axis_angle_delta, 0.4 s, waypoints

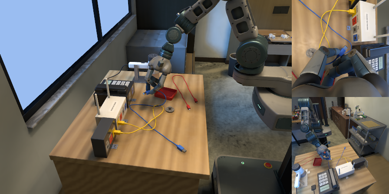R 638 28 106, 36 35 -86, 68 -73 -1, 10, tips 0 -15 159, -16 0 127, 0 13 158, 23 0 96. Camera 493 912 638, 16 -83 -54, -99 -17 -3

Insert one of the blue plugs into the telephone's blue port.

position: 1.6 -6.6 -0.7; rotation: 0.00 0.02 -1.00 25.8; gripper: 0.0; thumb: 0.0 0.9 -0.4; index: -0.4 0.0 -0.4; middle: 0.0 -1.7 -0.9; ring: 0.1 0.0 0.2
